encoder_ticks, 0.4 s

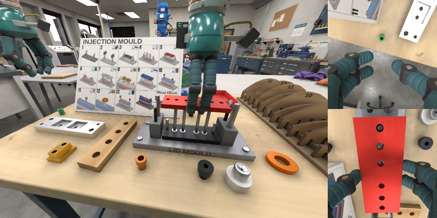R joints 89 36 -67 97 -92 94 77, 431 -22 971, 1 1 -100, -100 -3 -1, 50, tips 0 -35 145, 12 32 146, -12 32 146. L joints 76 78 -58 76 -87 96 -151, 501 460 1015, 0 1 -100, -97 -24 0, 24, tips 0 21 146, 12 -20 147, -12 -20 147. Torso joints 484. Base. Head 8 28. Camera 198 13 1068, 87 12 -47, 14 -99 0
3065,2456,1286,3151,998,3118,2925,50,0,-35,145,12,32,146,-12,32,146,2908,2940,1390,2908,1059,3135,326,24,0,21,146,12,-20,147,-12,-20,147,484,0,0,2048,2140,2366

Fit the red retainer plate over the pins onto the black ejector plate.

3054,2449,1273,3151,977,3106,2927,35,0,-13,139,12,15,142,-12,15,142,2908,2940,1390,2908,1059,3135,326,24,0,22,146,12,-21,147,-12,-20,147,484,0,0,2048,2141,2366
